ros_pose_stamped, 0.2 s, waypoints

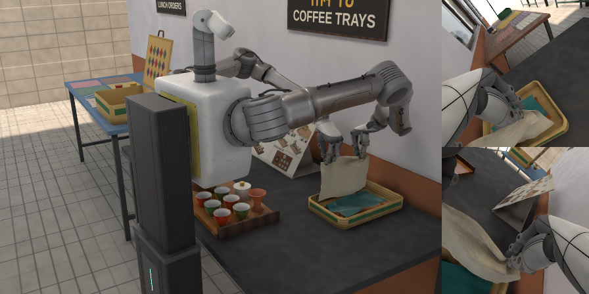R 718 -33 172, 1 -1 -100, 7 100 -1, 0, tips 17 42 135, 26 55 136, 6 55 136, -11 46 60. L 544 -28 192, 0 0 -100, 8 100 0, 0, tips 18 -45 134, 26 -57 136, 6 -55 134, -11 -46 60. Base. Camera -579 -1065 828, 50 79 -36, 83 -55 -4
right_pose: {position: {x: 0.7177, y: -0.0326, z: 0.1725}, orientation: {x: 0.037, y: 0.999, z: -0.003, w: 0.004}}
right_gripper: {position: 0.0000}
right_thumb: {thumb_x: 0.0170, thumb_y: 0.0419, thumb_z: 0.1354}
right_index: {index_x: 0.0262, index_y: 0.0551, index_z: 0.1359}
right_middle: {middle_x: 0.0062, middle_y: 0.0551, middle_z: 0.1364}
right_ring: {ring_x: -0.0107, ring_y: 0.0462, ring_z: 0.0600}
left_pose: {position: {x: 0.5443, y: -0.0280, z: 0.1924}, orientation: {x: -0.040, y: -0.999, z: 0.000, w: 0.001}}
left_gripper: {position: 0.0000}
left_thumb: {thumb_x: 0.0176, thumb_y: -0.0447, thumb_z: 0.1339}
left_index: {index_x: 0.0256, index_y: -0.0567, index_z: 0.1357}
left_middle: {middle_x: 0.0063, middle_y: -0.0548, middle_z: 0.1344}
left_ring: {ring_x: -0.0107, ring_y: -0.0464, ring_z: 0.0599}
base: {forward: 0.0000, left: 0.0000, turn_left: 0.000}

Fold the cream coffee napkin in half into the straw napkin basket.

right_pose: {position: {x: 0.7182, y: -0.0328, z: 0.1723}, orientation: {x: 0.037, y: 0.999, z: -0.003, w: 0.004}}
right_thumb: {thumb_x: 0.0199, thumb_y: 0.0650, thumb_z: 0.1261}
right_index: {index_x: 0.0225, index_y: 0.0432, index_z: 0.1309}
right_middle: {middle_x: 0.0061, middle_y: 0.0440, middle_z: 0.1300}
right_ring: {ring_x: -0.0107, ring_y: 0.0454, ring_z: 0.0606}
left_pose: {position: {x: 0.5443, y: -0.0279, z: 0.1923}, orientation: {x: -0.039, y: -0.999, z: 0.000, w: 0.001}}
left_thumb: {thumb_x: 0.0191, thumb_y: -0.0620, thumb_z: 0.1262}
left_index: {index_x: 0.0230, index_y: -0.0462, index_z: 0.1314}
left_middle: {middle_x: 0.0056, middle_y: -0.0476, middle_z: 0.1301}
left_ring: {ring_x: -0.0107, ring_y: -0.0456, ring_z: 0.0604}
base: {forward: 0.0001, left: 0.0000, turn_left: 0.000}
